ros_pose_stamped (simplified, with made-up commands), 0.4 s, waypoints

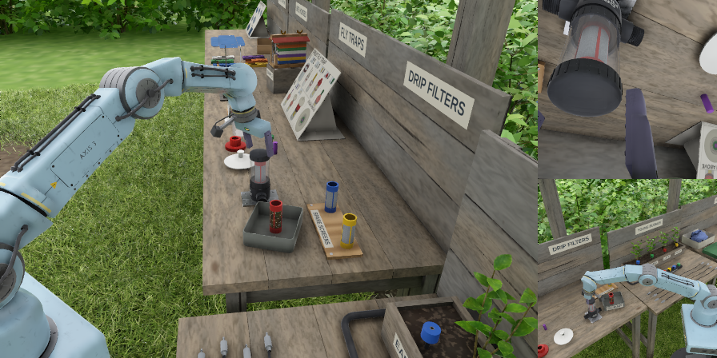R 789 40 171, 21 -3 -98, 14 99 -1, 72. Camera -60 -641 669, 71 51 -49, 59 -81 1
pose: {position: {x: 0.7890, y: 0.0403, z: 0.1711}, orientation: {x: 0.069, y: 0.992, z: -0.010, w: 0.106}}
gripper: {position: 0.0720}

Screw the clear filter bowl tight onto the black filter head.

pose: {position: {x: 0.7275, y: 0.0398, z: 0.2084}, orientation: {x: 0.068, y: 0.992, z: -0.010, w: 0.106}}
